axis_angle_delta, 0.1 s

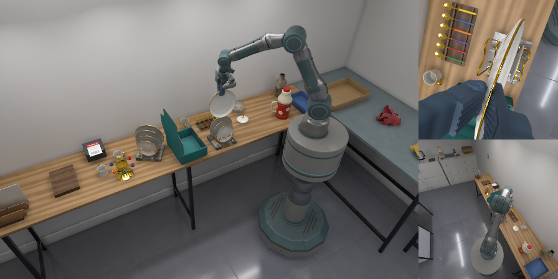R 586 105 1180, 12 -8 -99, -82 55 -15, 4. Base. Camera -160 1522 2283, 37 -63 -68, -87 -50 -1

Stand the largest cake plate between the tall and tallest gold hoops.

position: 2.8 -1.8 -0.6; rotation: -0.56 -0.79 0.25 2.0; gripper: 0.0
base: 0.0 0.0 0.0
